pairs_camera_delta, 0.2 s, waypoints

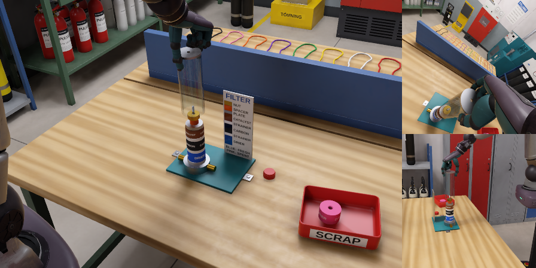R -27 -172 981, 5 81 59, 58 -50 65, 35, tips 15 13 124, 14 80 125, 6 45 63, -10 42 56, -22 42 51. Base. Camera 762, -5 -81 -59

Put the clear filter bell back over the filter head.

position x=+1 y=+17 z=+12 rotation rx=+0.0 ry=+0.0 rz=+0.0 grip=-15 thumb thumb_x=+1 thumb_y=+15 thumb_z=-2 index index_x=+1 index_y=-15 index_z=-2 middle middle_x=+0 middle_y=+0 middle_z=+0 ring ring_x=+0 ring_y=+0 ring_z=+1 little little_x=+0 little_y=+0 little_z=+0 | base forward=+0 left=+0 turn_left=+0.0
